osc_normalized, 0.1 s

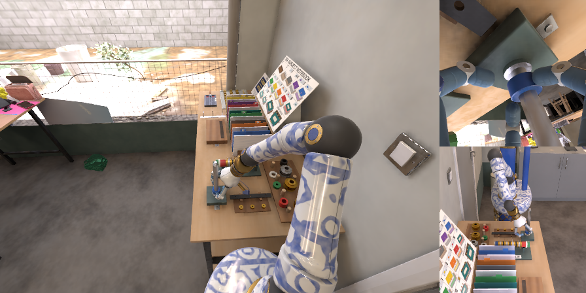R 483 130 46, 4 49 -87, -31 83 46, 45, tips 0 -30 132, 27 16 133, -25 15 132. Base. Camera 22 147 735, 74 -4 -68, -5 -100 0

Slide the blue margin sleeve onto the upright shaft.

[-0.021, -0.033, 0.015, 0.000, 0.000, 0.000, 0.50, 0.000, 0.000, 0.000, 0.000, 0.000, 0.000, 0.000, 0.000, 0.000, 0.000, 0.000, 0.000]
